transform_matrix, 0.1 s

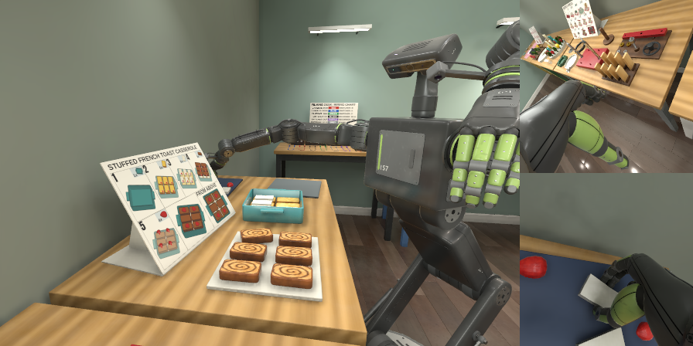R 558 -633 885, -1 -1 -100, 51 -86 0, 37, tips 15 21 125, 23 74 126, 6 73 125, -10 40 63, -21 39 57. L 352 370 1140, 1 0 -100, -91 -42 -1, 96, tips 15 12 123, 21 -106 124, 4 -106 125, -13 -107 122, -28 -104 102. Base. Camera 760 621 1247, -33 -92 -23, -94 34 0
right matrix: 0.858 0.513 -0.010 0.558 0.513 -0.858 -0.007 -0.633 -0.012 0.001 -1.000 0.885; gripper: 0.037; thumb: 0.015 0.021 0.125; index: 0.023 0.074 0.126; middle: 0.006 0.073 0.125; ring: -0.010 0.040 0.063; little: -0.021 0.039 0.057
left matrix: 0.419 -0.908 0.013 0.352 -0.908 -0.419 -0.003 0.370 0.008 -0.010 -1.000 1.140; gripper: 0.096; thumb: 0.015 0.012 0.123; index: 0.021 -0.106 0.124; middle: 0.004 -0.106 0.125; ring: -0.013 -0.107 0.122; little: -0.028 -0.104 0.102
base: 0.000 0.000 0.000

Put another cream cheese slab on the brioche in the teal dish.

right matrix: 0.858 0.514 -0.012 0.557 0.514 -0.858 -0.008 -0.632 -0.015 0.001 -1.000 0.887; gripper: 0.032; thumb: 0.015 0.024 0.125; index: 0.023 0.071 0.126; middle: 0.006 0.071 0.125; ring: -0.010 0.041 0.063
left matrix: 0.419 -0.908 0.013 0.352 -0.908 -0.419 -0.004 0.369 0.009 -0.010 -1.000 1.140
